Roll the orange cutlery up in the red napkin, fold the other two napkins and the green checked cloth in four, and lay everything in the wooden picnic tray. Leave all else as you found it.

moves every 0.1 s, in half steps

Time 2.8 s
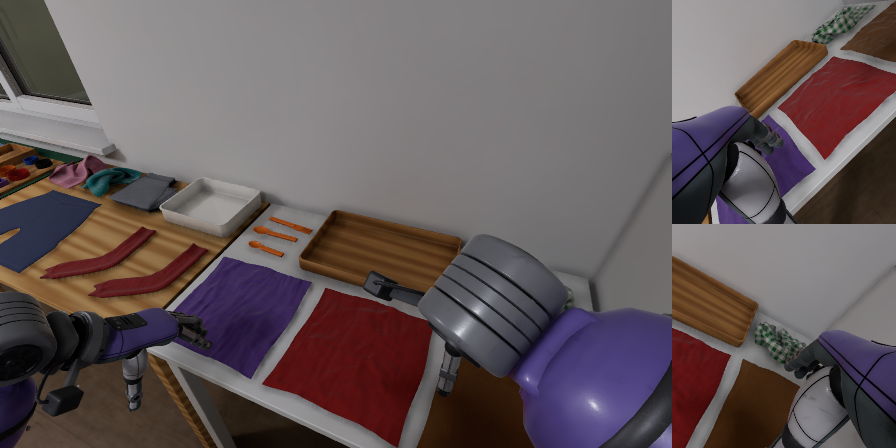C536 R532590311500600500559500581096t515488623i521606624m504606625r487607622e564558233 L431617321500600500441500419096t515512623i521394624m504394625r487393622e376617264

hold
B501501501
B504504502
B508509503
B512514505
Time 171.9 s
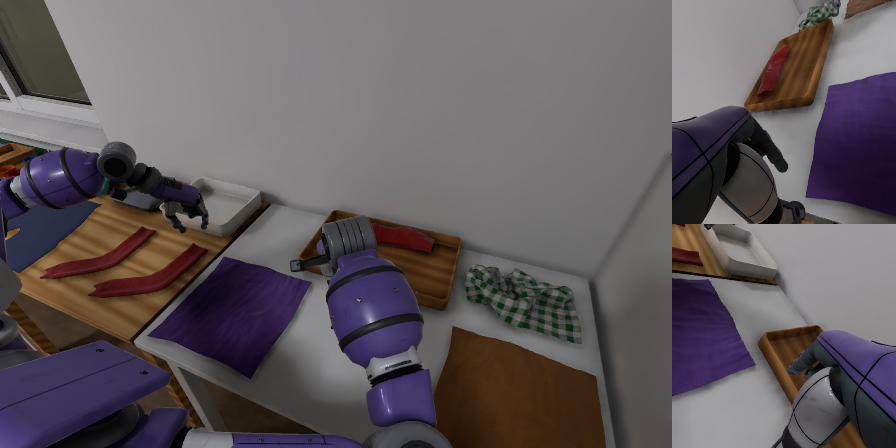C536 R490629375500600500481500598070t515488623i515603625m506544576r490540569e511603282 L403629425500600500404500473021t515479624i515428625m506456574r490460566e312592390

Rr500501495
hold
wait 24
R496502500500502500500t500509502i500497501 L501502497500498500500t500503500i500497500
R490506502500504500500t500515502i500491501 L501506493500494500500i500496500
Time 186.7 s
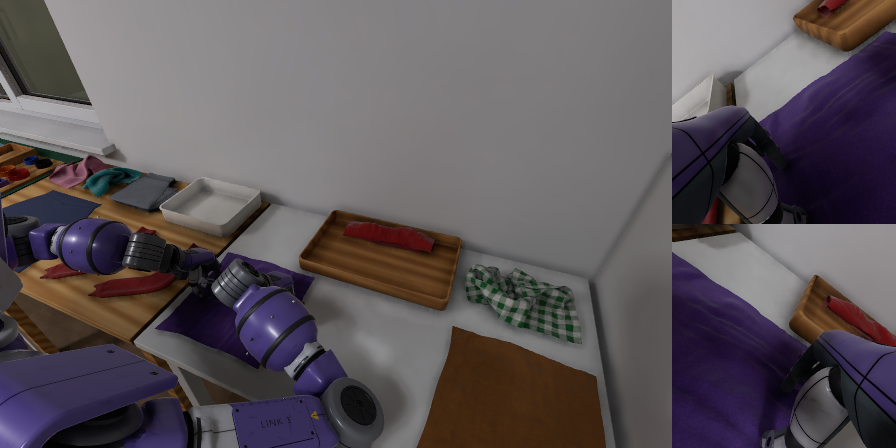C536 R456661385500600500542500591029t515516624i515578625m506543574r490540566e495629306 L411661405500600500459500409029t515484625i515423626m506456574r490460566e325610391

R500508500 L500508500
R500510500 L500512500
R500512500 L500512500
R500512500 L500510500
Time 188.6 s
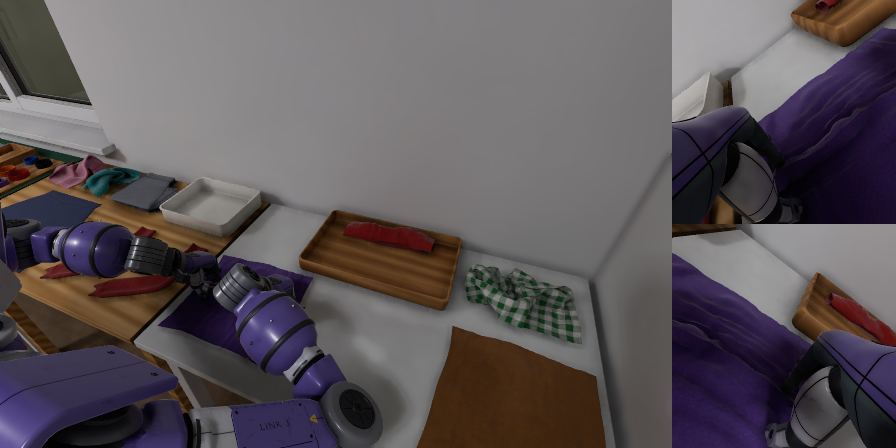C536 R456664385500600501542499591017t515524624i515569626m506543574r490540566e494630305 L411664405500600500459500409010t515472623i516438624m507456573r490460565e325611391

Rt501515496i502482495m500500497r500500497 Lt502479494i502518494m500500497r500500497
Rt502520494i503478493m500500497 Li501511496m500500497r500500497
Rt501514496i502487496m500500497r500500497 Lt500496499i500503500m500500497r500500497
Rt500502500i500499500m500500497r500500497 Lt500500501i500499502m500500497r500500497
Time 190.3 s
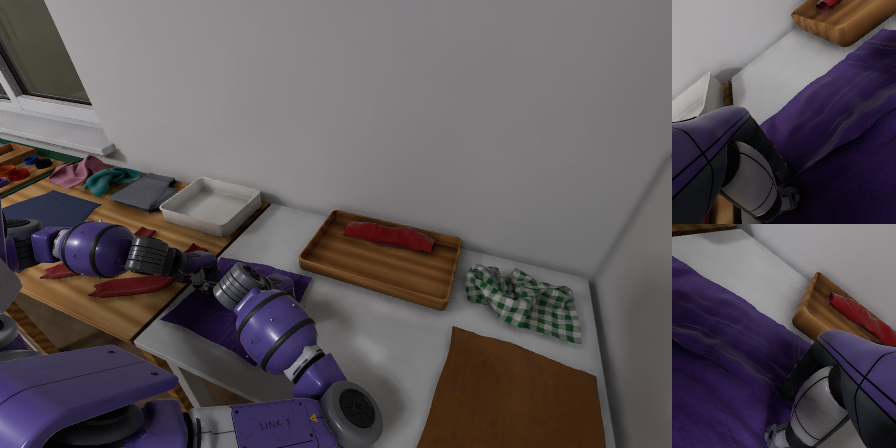C536 R456663385500600500542500591017t514522625i516565625m506544574r490541566e494630305 L411664405500600500459500409000t516464623i516444624m507456570r490459562e325611391

R500508500t501508499i500495500 L500504500t502482494i503517493m500500497r500500497
Rt500508499i500495500
Ri500495500 Lm500500497r500499497
Rt500506500i500494500 Lt501485494i502515493m500500497r500499497
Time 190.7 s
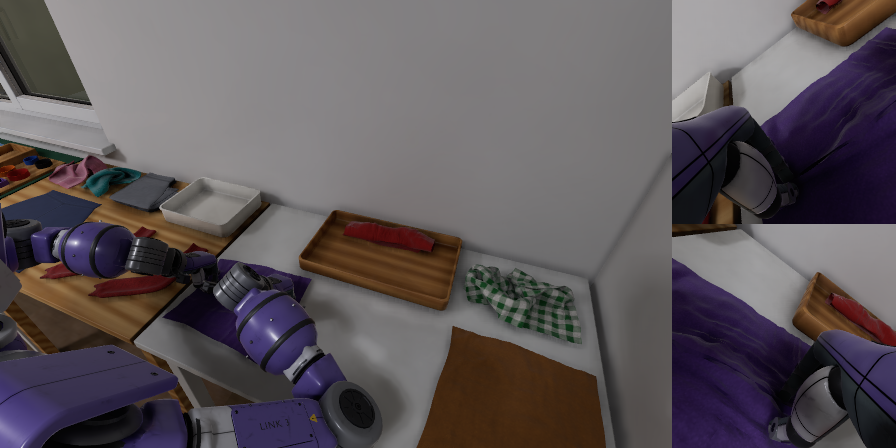C536 R456663385500600500542500591006t515530624i516560626m506544574r490541566e494630305 L411664405500600500459500409000t516461623i518446624m507456567r490459559e325611391

Rt500505500i501494500 Li502516493m500500497
Rt500505500i501493500 Lr500499498
Rt500505500i501492499 Lm500499498
Rt500505500i501492498 Lt501484494
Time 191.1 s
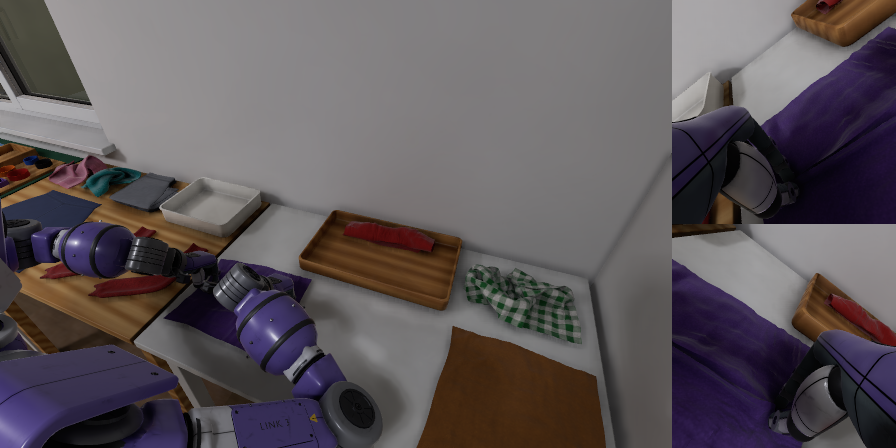C536 R456663385500600501542499591000t515535625i516554626m506544574r490541566e494630305 L411664405500600500459500409000t517461623i519446624m507456564r490457556e325611391

Rt500506500i501493498
Rt501504499 Lt500484494
Rt501513495i502487495m500500498r500500498
Rt502520492i504479491m500500497r500500497
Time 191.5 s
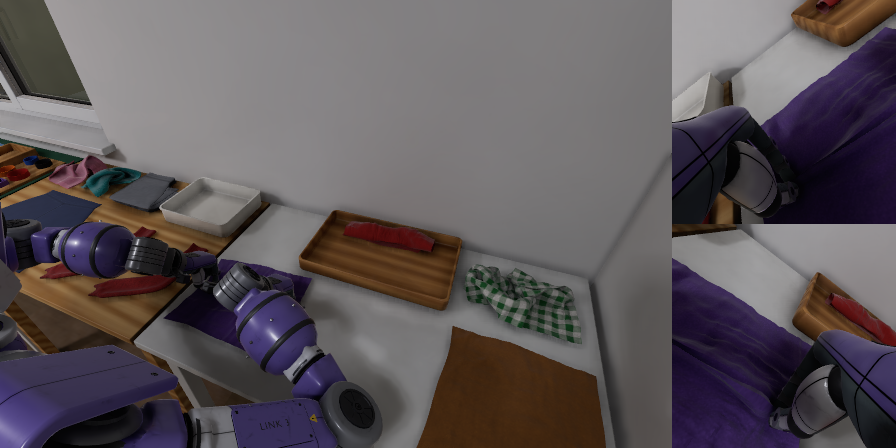C536 R456663385500600500542500591000t515536625i517550625m506544573r490541565e494630305 L411664405500600500459500409000t517460623i519446624m507455563r490457556e325611391

Rt503524490i505476489m500500497r500500497
Rt503525490m500500497r500500497
Rm500500497r500500497
Rm500500497r500500497
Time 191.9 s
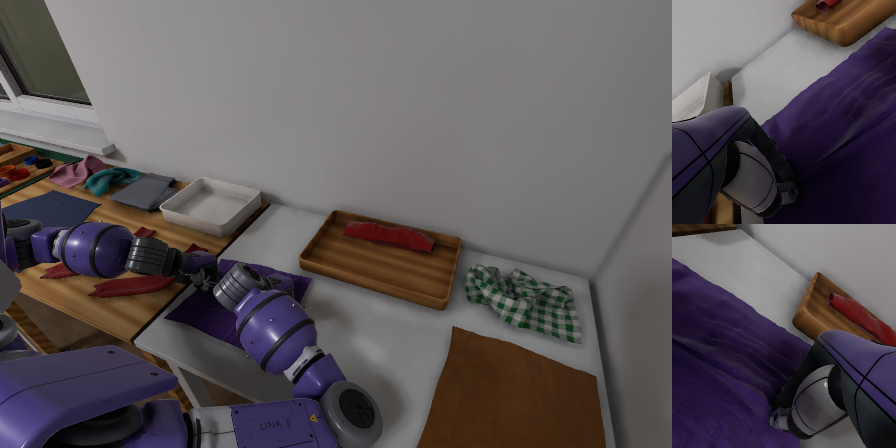C536 R456663385500600500542500591000t515537625i517550625m506544569r490541561e494630305 L411664405500600500459500409000t517460623i519446624m507455563r490457556e325611391

Rm500500497r500500497
Rm500500497r500501497
Rm500500497r500501497
R500506500m500500497 L500502500
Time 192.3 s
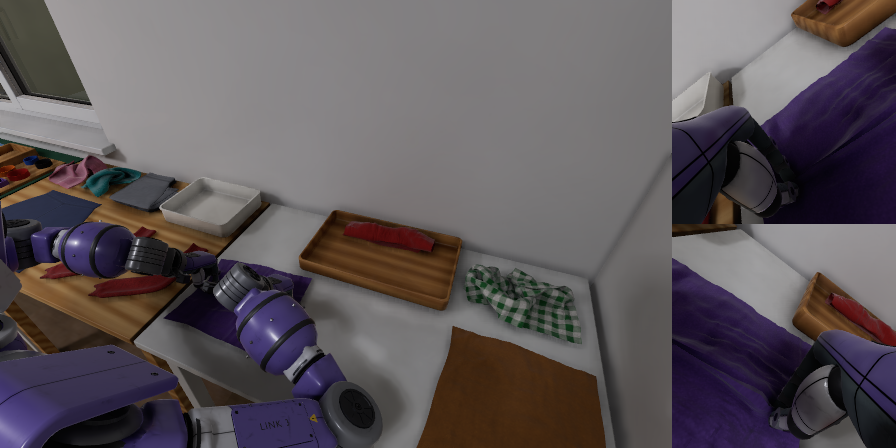C536 R456663385500600500542500591000t515537625i517550625m507544565r490542557e494630305 L411664405500600500459500409000t517460623i519446624m507455563r490457556e325611391

R500502500m500500497r500501499 L500498500
R500498500m500501498r500501499 L500494500
R500492500r500501499 L500488500
R500486500 L500484500
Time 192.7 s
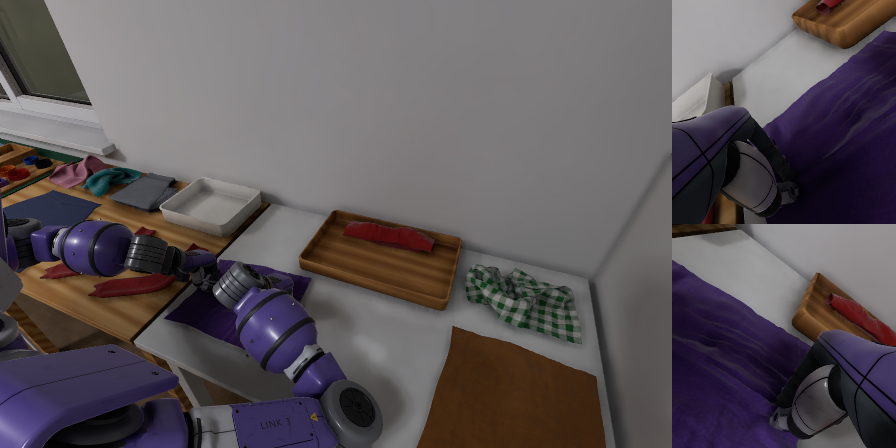C536 R456662385500600500542500591000t515537625i517550625m506545563r490543556e494630306 L411662405500600500459500409000t517460623i519446624m507455563r490457556e325611391

R500482500 L500484500
R500482500 L500484500
R500484500 L498484501
R501484497 L498484501
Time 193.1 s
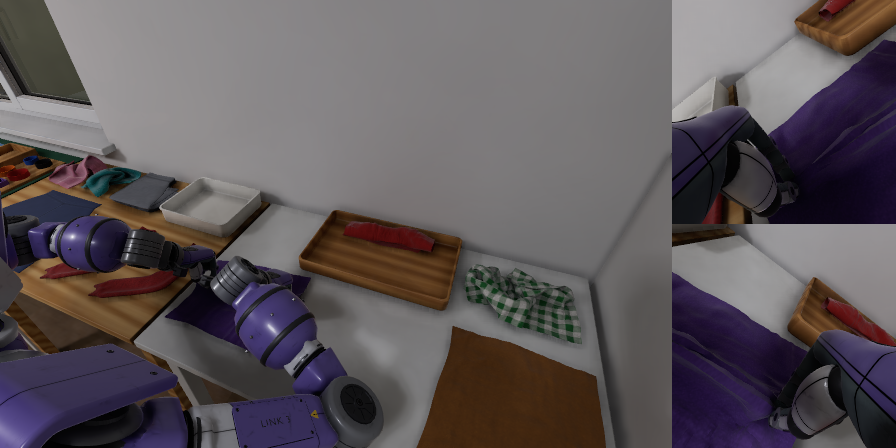C536 R456659385500600500542500591000t515537625i517550625m506545563r490543556e494629307 L411659405500600500459500409000t517460623i519446624m507455563r490457556e325610391

R501484497 L500484500
R500484500 L500484500i500517492
R500484500 L500484500
R500488500 L500488500
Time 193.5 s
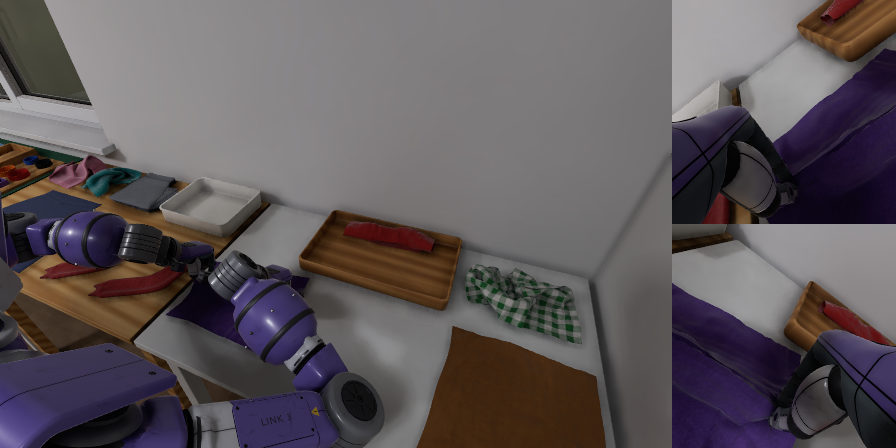C536 R456655385500600500542500591000t515537625i517550625m506545563r490543556e495628308 L411655405500600500459500409000t515460623i516445624m507455563r490457556e325608392

R500492500 L500492500
R500496500
hold
hold
R500498500 L500496500
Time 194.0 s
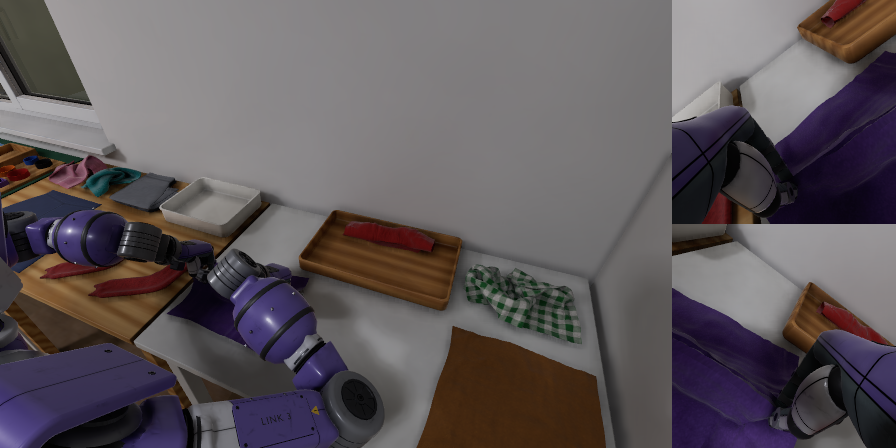C536 R456654385500600500542500591000t515537625i517550625m506545563r490543556e495628308 L411654405500600500459500409000t516460623i517445624m507455563r490457556e325608392

R500494500 L500494500
R500486500 L500488500
R502482499 L498482501
R502476499 L499474503
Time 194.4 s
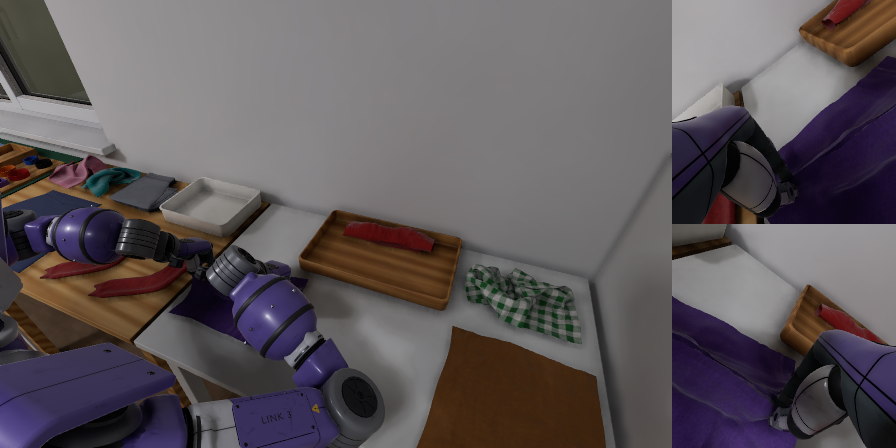C536 R456652385500600500542500591000t515537625i517550625m506545563r490543556e495627309 L411652405500600500459500409000t516460623i517445624m507455563r490457556e325607392

R500470500 L501470502e500480506
R500466500 L501466502
R500466500 L498466501
R500466500e505480513 L498466501
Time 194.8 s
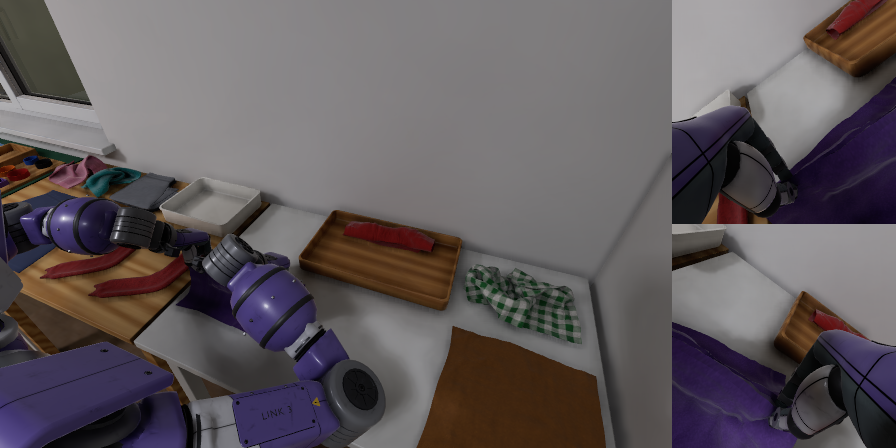C536 R456646385500600500542500591000t515537625i517550625m506545563r490543556e495624311 L411646405500600500459500409000t516460623i517445624m507455563r490457556e325603394

R500466500 L501466502
R503468501 L501466502
R503466503 L502466504
R505466507 L501466508502500499500
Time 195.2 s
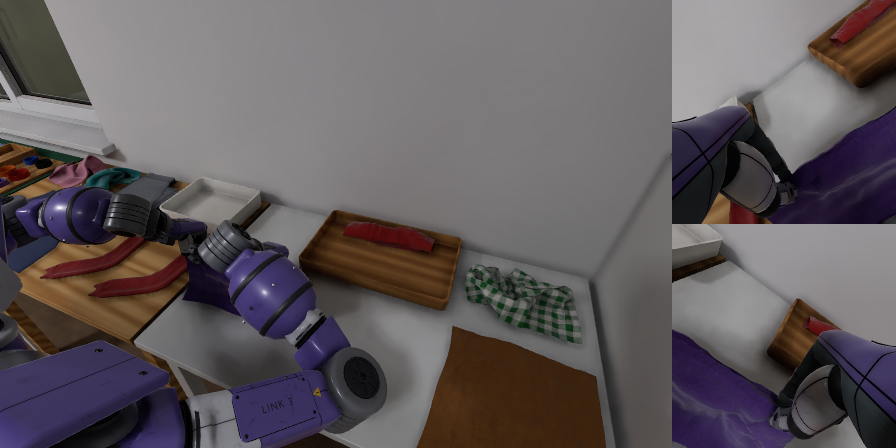C536 R456638385500600500542500591000t515537625i517550625m506545563r490543556e496620314 L411637405500600500459500409000t516460623i517445624m507455563r490457556e326599394

R506468510502500499500 L503468512
R508468514504500498500 L507470517502500499500
R510470520504500498500 L509470522504500498500
R510470524504500498500 L510470524504500498500
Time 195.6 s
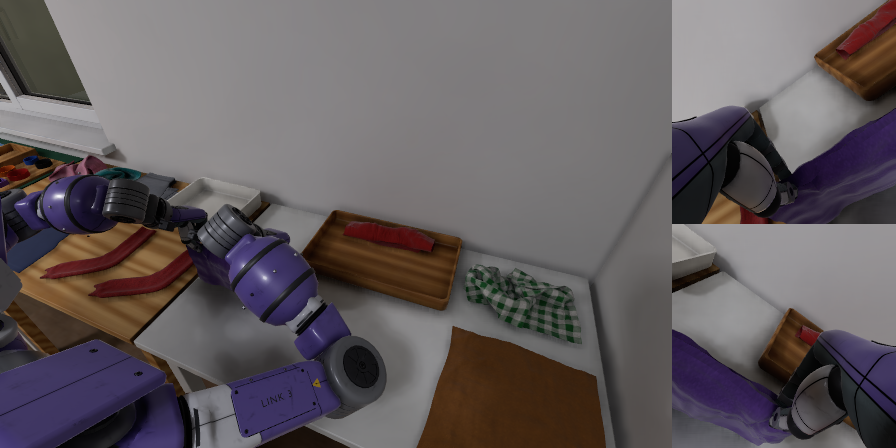C536 R458631388501600502542498591000t515537625i517550625m506545563r490543556e496617318 L412631409501600502459502409000t516460623i517445624m507455563r490457556e327597395

R512470528504500498500 L511470526506500498500e510482504
R513472527506500498500 L512470528506500498500e510482504
R513474527506500498500 L512472530506500498500e506484504
R514478529505500496500 L512478530
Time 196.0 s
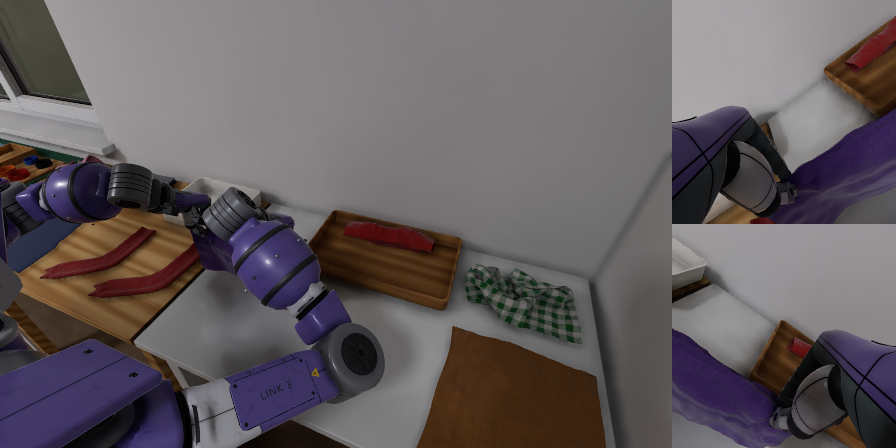C536 R461625394502600506542494591000t515537625i517550625m506545563r490543556e495614321 L415624415503600506459506409000t516460623i517445624m507455563r490457556e329593396

R513484531505500496500 L513484531504500498500
R517490534506500498500 L515490535506500498500
R517494536506500498500 L515494537507500497500
R517498536506500498500 L515498537507500497500
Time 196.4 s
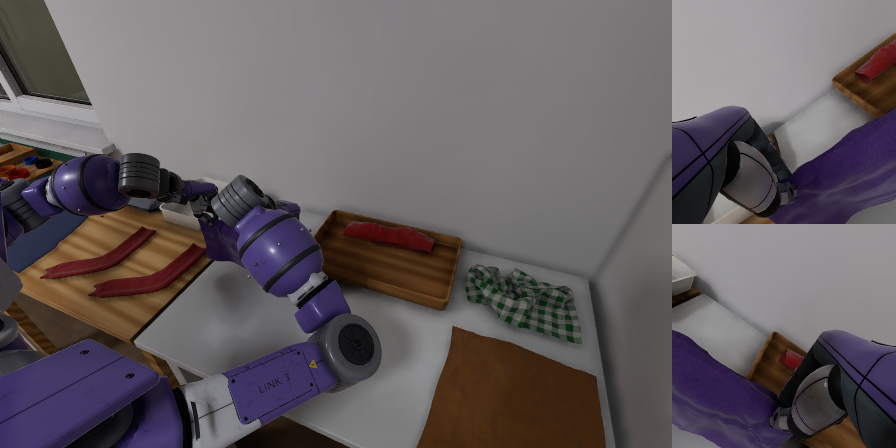C536 R464622401504600509542490590000t515537625i517550625m506545563r490543556e494612324 L418622422504600509459510409000t516460623i517445624m507455563r490457556e332592397

R517502534506500498500 L515500535506500498500
R514502529 L512502530504500498500
R512500523504500498500 L510502524504500498500
R510500518e503494501 L507502517504500498500
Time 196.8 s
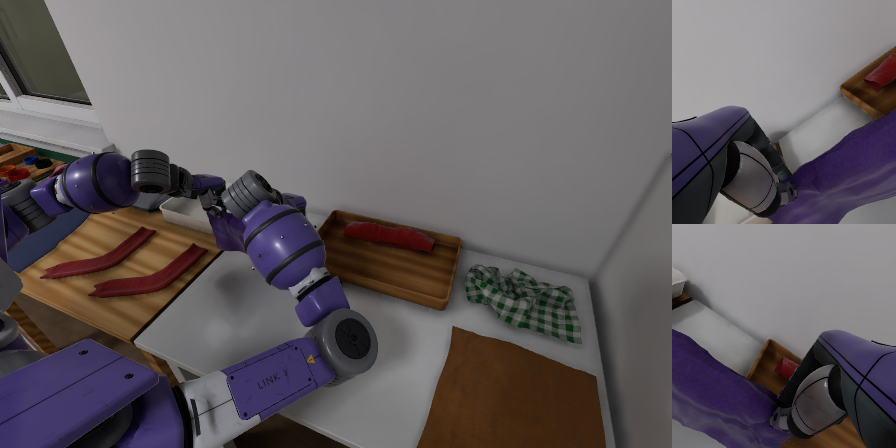C536 R467622408505599512541487590000t515537625i517550625m506545563r490543556e493612325 L421622429505599512459513410000t516460623i517445624m507455563r490457556e334593397

R506500510 L505500511
R502500504502500499500
hold
hold
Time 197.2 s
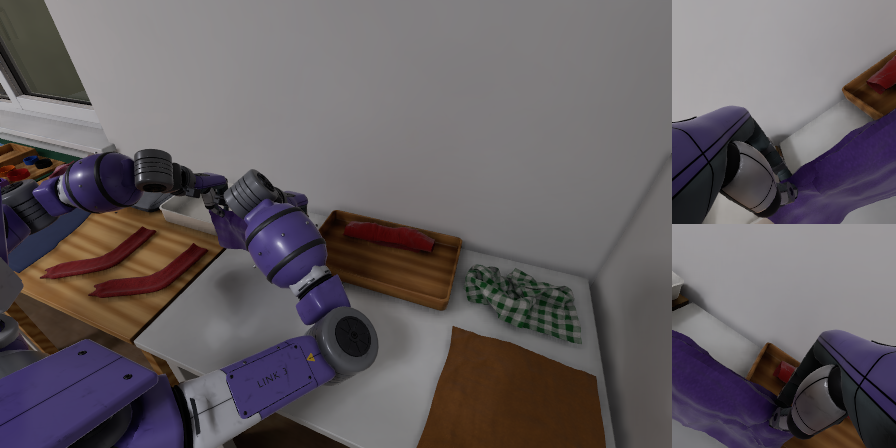C536 R468622410506599513541486590000t515537625i517550625m506545563r490543556e494611325 L422622430506599513459514410000t516460623i517445624m507455563r490457556e335593397

hold
hold
hold
hold
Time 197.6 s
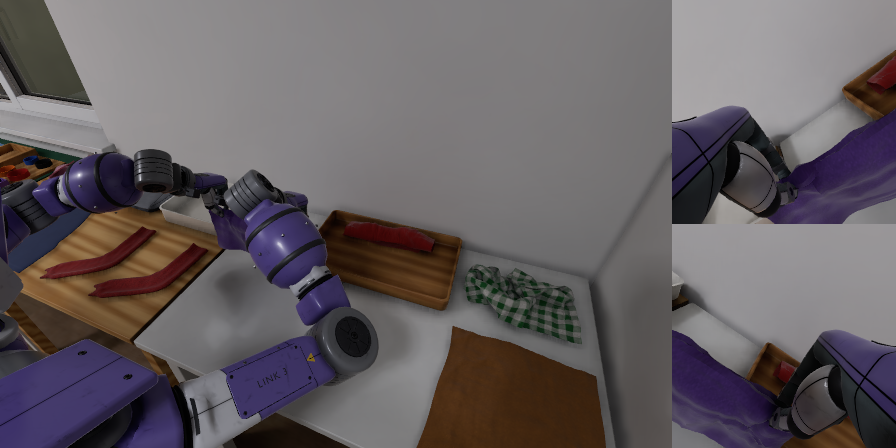C536 R468622410506599513541486590000t515537625i517550625m506545563r490543556e494611325 L422622430506599513459514410000t516460623i517445624m507455563r490457556e335593397

hold
hold
hold
hold
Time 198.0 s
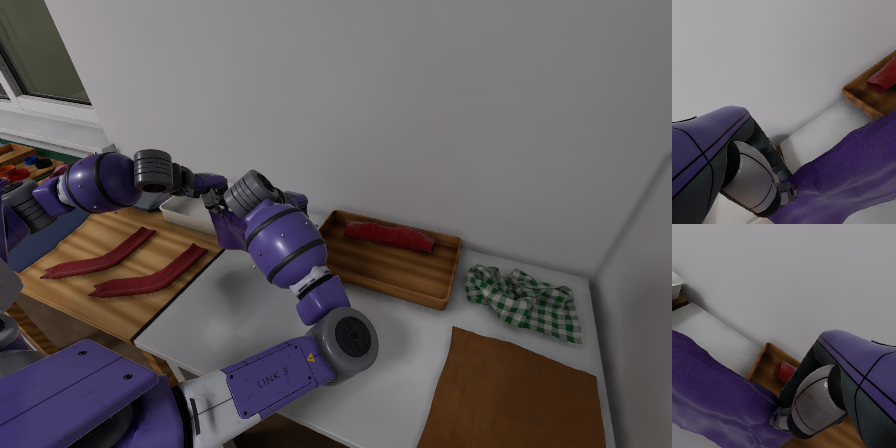C536 R468622410506599513541486590000t515537625i517550625m506545563r490543556e494611325 L422622430506599513459514410000t516460623i517445624m507455563r490457556e335593397

hold
hold
hold
hold
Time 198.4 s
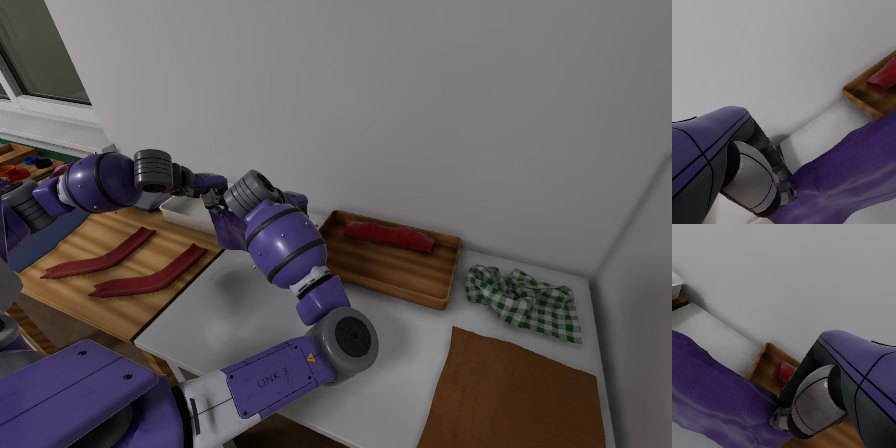C536 R468622410506599513541486590000t515537625i517550625m506545563r490543556e494611325 L422622430506599513459514410000t516460623i517445624m507455563r490457556e335593397

hold
hold
R502502499 L500502500
R502506499 L500506500
R500510500 L500510500
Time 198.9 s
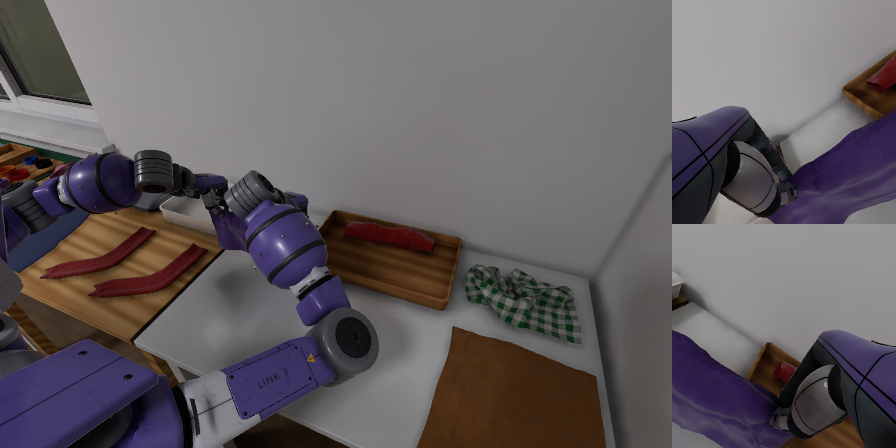C536 R468622409506599513541486590000t515537625i517550625m506545563r490543556e494611325 L422622430506599513459514410000t516460623i517445624m507455563r490457556e335594397

R500514500 L499514498
R499518498 L497520497
R498522494 L497522497e490506498
R496524491 L497522493e490504498
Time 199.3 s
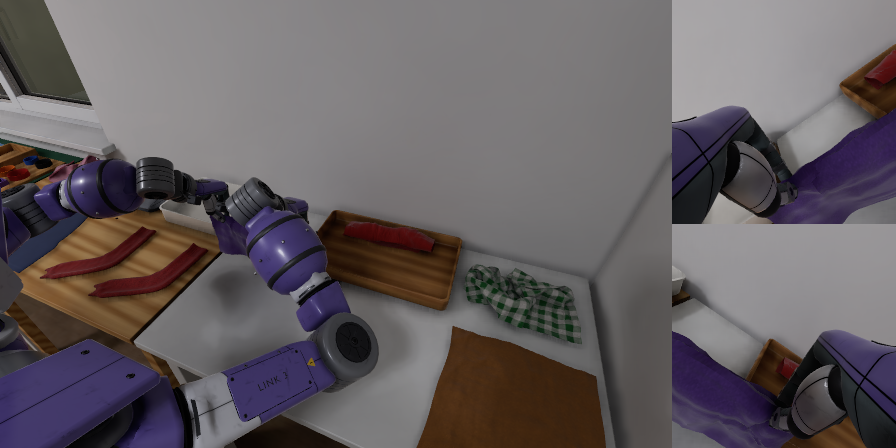C536 R467626409506599513541486590000t515537625i517550625m506545563r490543556e494613324 L422626430506599513459514410000t516460623i517445624m507455563r490457556e334595397

R495524489 L495524489
R494522485 L492524486
R493522483502500499500 L491522484502500499500
R492520482 L491520480
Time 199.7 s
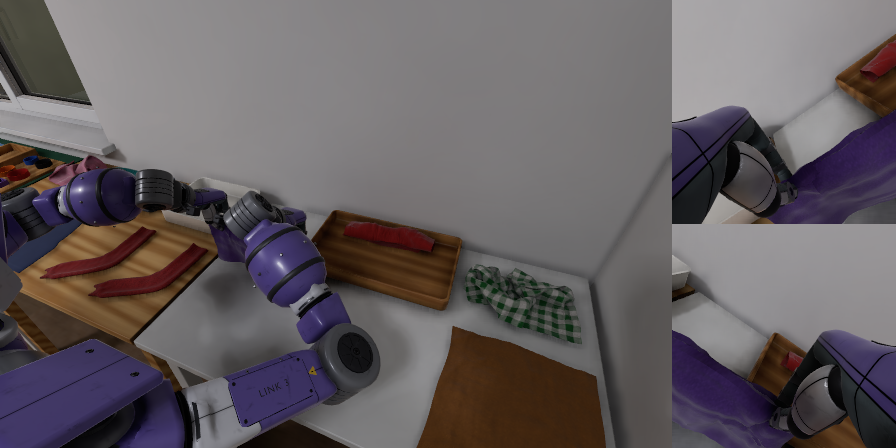C536 R466631406506599514541485590000t515537625i517550625m506545563r490543556e494616321 L421631427506599514459515410000t516460623i517445624m507455563r490457556e332597396

R491522478 L491522478
R491520478 L490520480
R491522478 L489522479502500499500
R491522478502500499500 L488522477
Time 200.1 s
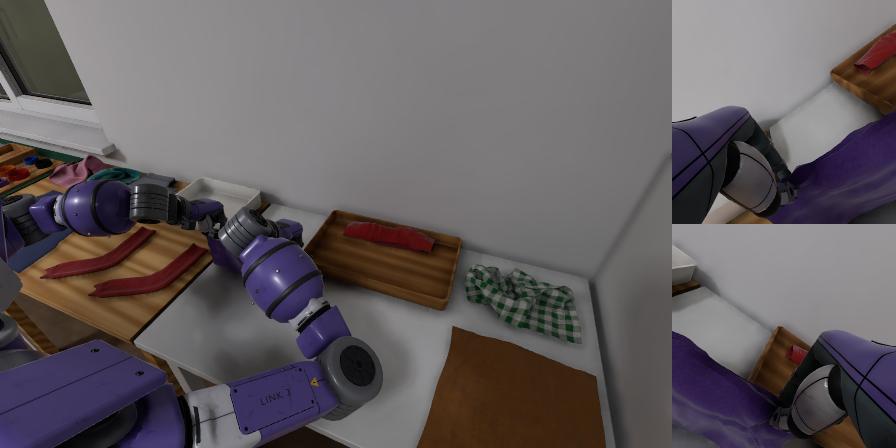C536 R464636401506599514541485590000t515537625i517550625m506545563r490543556e495620317 L418636422507599514459516410000t516460623i517445624m507455563r490457556e329600395

R491522478 L490520476
R490522476 L490522476
R489524474 L488524477500500500500
R490524476 L488524477
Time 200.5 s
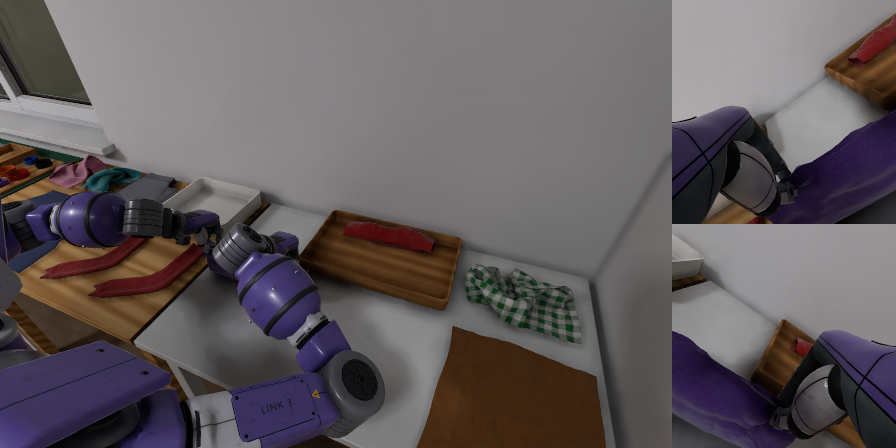C536 R462640396506599515541484590000t515537625i517550625m506545563r490543556e495623313 L416640417507599515459516410000t516460623i517445624m507455563r490457556e327603394

R490524476499500498500 L490524476e490508496
R490524476 L490522476502500499500e490506496
R490524476502500499500 L488522477
R490522476e505506481 L488524477
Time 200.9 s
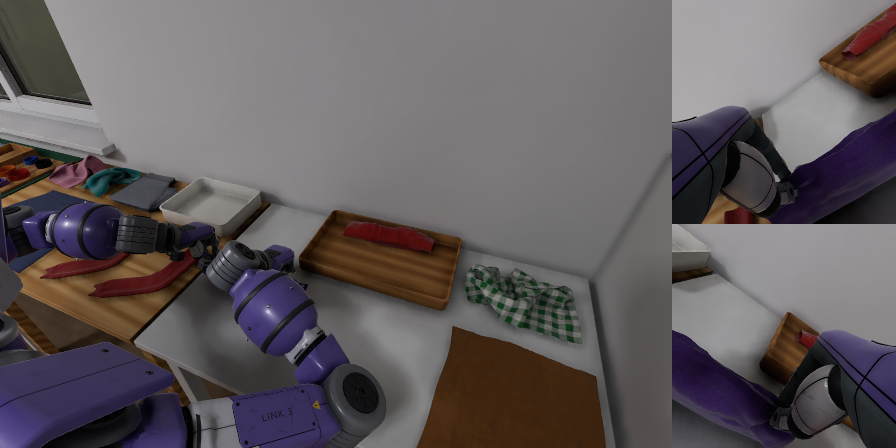C536 R459646391507598516541483589000t515537625i517550625m506545563r490543556e496626309 L414645412507598516459517410000t516460623i517445624m507455563r490457556e324605393

R490522476 L488524477
R491520478 L491522478
R491522478 L491520480
R491520480 L490518480
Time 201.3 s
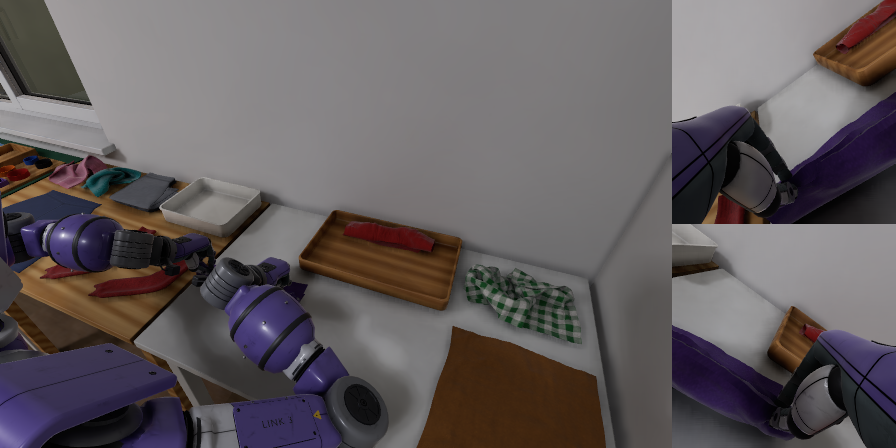C536 R457650386507598516541482589000t515537625i517550625m506545563r490543556e496628305 L412650407507598516459517410000t516460623i517445624m507455563r490457556e323608391

R491518480 L490518480
R492516482 L490518480
R492516482 L492516482
R492518482 L492516482
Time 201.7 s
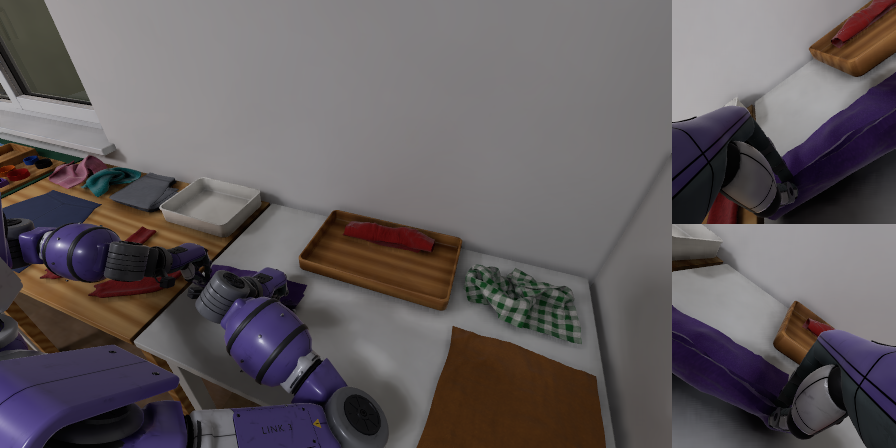C536 R455654382507598516541482589000t515537625i517550625m506545563r490543556e496630302 L410654403507598516459517410000t516460623i517445624m507455563r490457556e322611390

R492518482 L492516482
R492516482 L490516482
R492516482 L490518482
R492518482 L492518482e497504497
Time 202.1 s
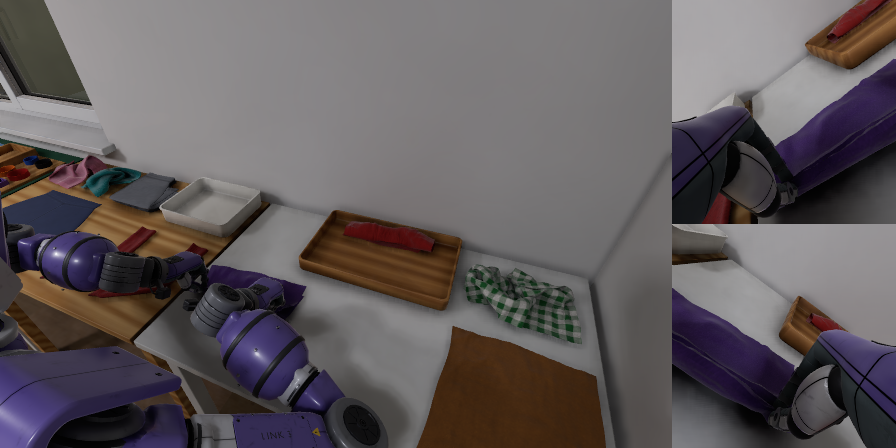C536 R453658378507598516541482589000t515537625i517550625m506545563r490543556e495631299 L408658399507598516459517410000t516460623i517445624m507455563r490457556e320613389

R493516483 L493516483
R494514485 L494512485
R495510489 L493510488
R497506493 L495506493
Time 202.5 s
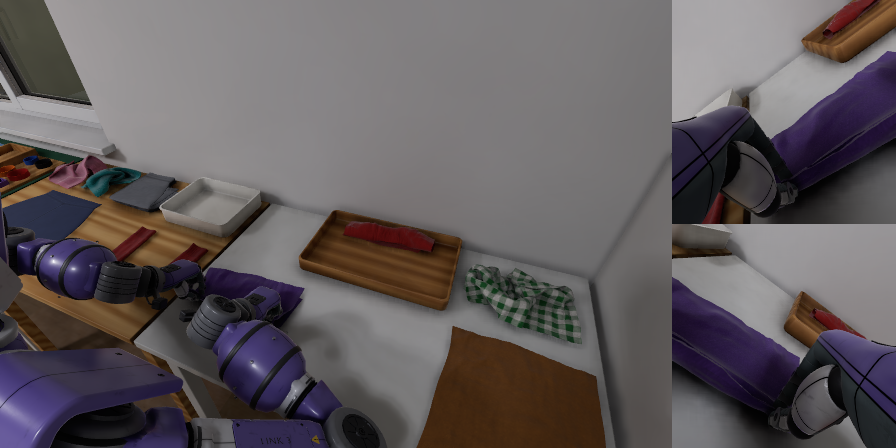C536 R452661375507598516541482589000t515537625i517550625m506545563r490543556e495633297 L406660396507598516459517410000t516460623i517445624m507455563r490457556e320614388

R498504494 L498506496
L499504498
hold
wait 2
R499500498498500501500t502521492i504481491m500500501r500500501 L499500498t501487495i502514494m500500501r500500501
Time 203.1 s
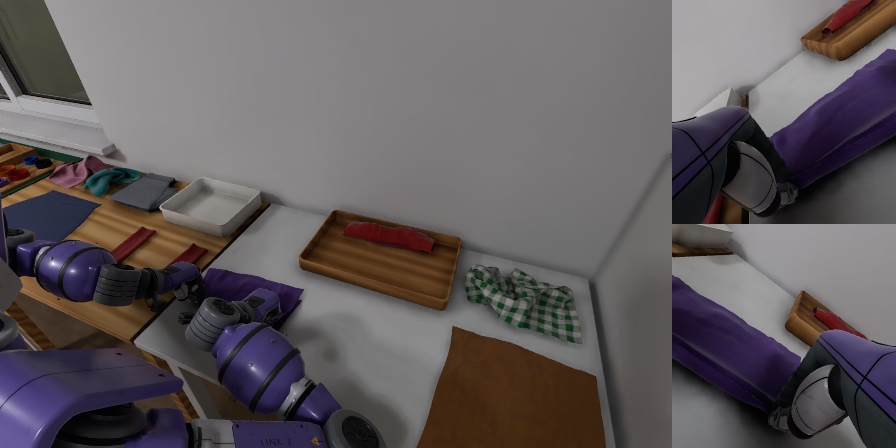C536 R452661374507598516541483589000t515537625i517550625m506545563r490543556e495633296 L406661395507598516459517410000t516460623i517445624m507455563r490457556e320615388

R498500496496500502500t501507497i501497498m500499505r500499504 L498500494496500502500t500499499i500502499m500502503r500501504
R498500494496500502500t500490499i499515500m500498508r500499505 L498498494t500513501i499488501m500500506r500500507
R498498494496500502500t500484500i498522500m500500506r500497507 L496496495496500502500t500518501i499482501m500501506r500502508
R498498494496500502500t500482501i498521500m500501504r500498507 L498498494496500502500t500517502m500500505r500502506
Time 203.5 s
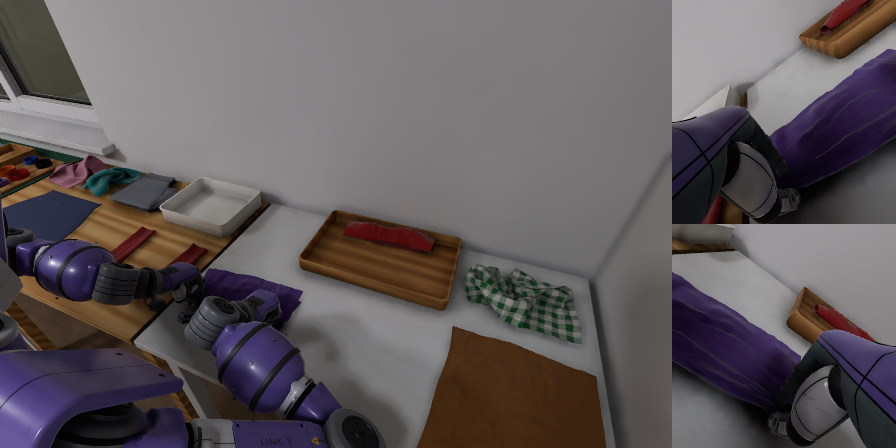C536 R451661373506599514541485590001t515534624i516557625m507543569r490542560e495633297 L406661394506599514459515410003t515466623i516440624m507456567r490458561e319614388

R498496494496500502500t500491500i499511500m500500502 L498498494494500502500
R498496494494498502500t500497500i500502500m500500502e504492505 L498496494494500502500t500503500m499500505
R498496494m500500502e502492506 L498494494496500502500
R498494496496500502500e503494507 L498492496496500502500
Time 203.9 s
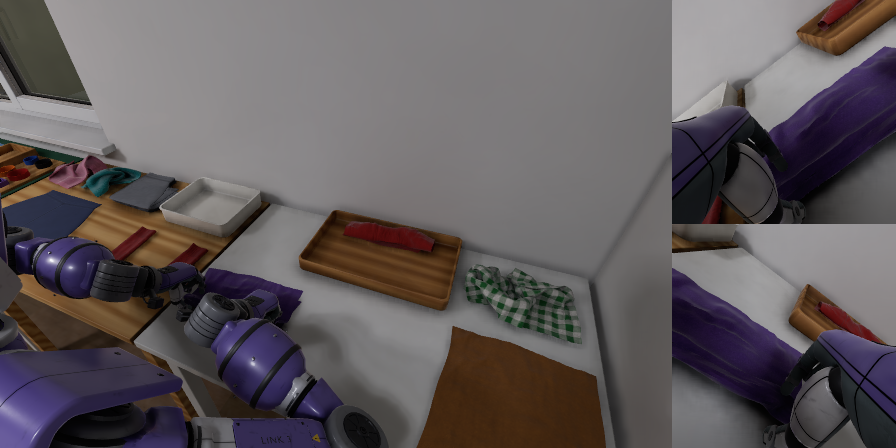C536 R451660372505599510541489591022t515521624i515573625m507544573r490540566e496632297 L405660393505599510459511410022t515479624i515427625m506457574r490460566e320614388

R498492496496500502500 L499492498496500502500
R499494498496500502500m500499501
R500498500
hold
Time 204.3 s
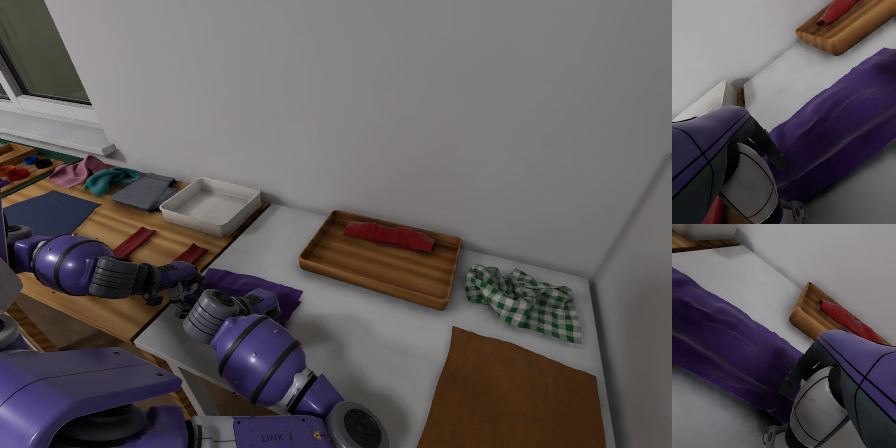C536 R451659371504600508541491591022t515521624i515572625m507543574r490540566e496631298 L405659392504600508459509409022t515479624i515427625m506457574r490460566e320613388

hold
R501498502 L500498500498500501500
R501494502 L500494500
R501490502498500501500 L501490502498500501500
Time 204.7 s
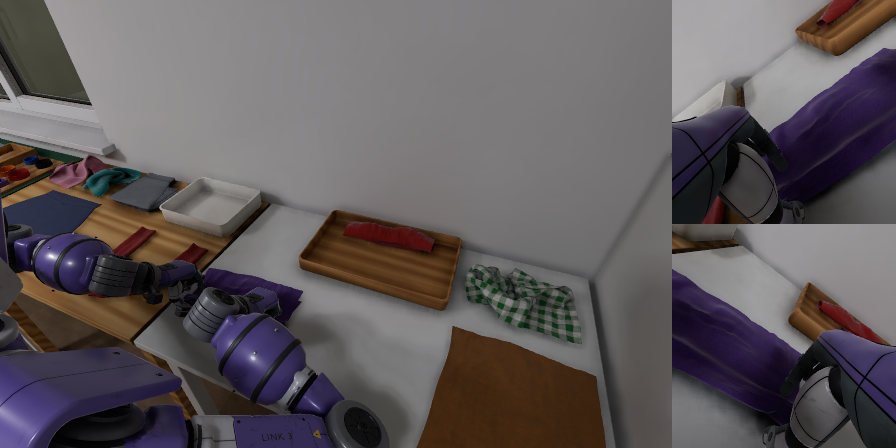C536 R451658372504600508541491591022t515521624i515572625m507543574r490540566e496631299 L405658392504600508459508409022t515479624i515427625m506457574r490460566e320613389

R501486502 L502486504
R503480503496500502500 L502480506496502502500
R504476505494498502500 L500476506494502502500
R510476504496496502500 L495474509496504502500
